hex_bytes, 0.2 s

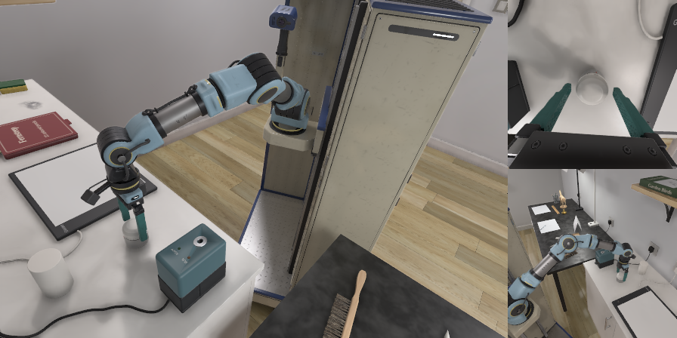R -257 615 532, 0 100 -1, -71 0 71, 79. Camera 671, 5 60 80, 100 -9 0

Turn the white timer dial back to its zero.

8067FC7F58027F48016CC
